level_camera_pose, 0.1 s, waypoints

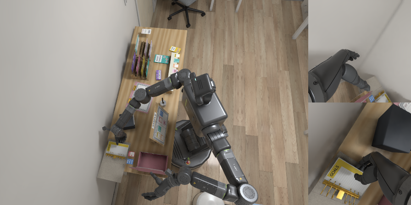R -385 1672 397, -18 76 -62, 16 64 75, 18, tips 15 31 124, 21 64 125, 4 63 125, -13 64 122, -28 66 109. L -107 1240 61, -76 58 30, 35 -3 94, 96, tips 15 12 123, 21 -106 124, 4 -106 125, -13 -107 122, -28 -104 102. Base. Camera 1705, -5 91 40, 100 6 0
R404918349482576438516564575018t500500500i500500500m500500500r500500500l500500500 L473810265424558530535497594096t500500500i500500500m500500500r500500500l500500500 B500500500

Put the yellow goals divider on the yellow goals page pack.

R411897361493582443501557582018i500499500m501499500 L473810266424558530535498594096
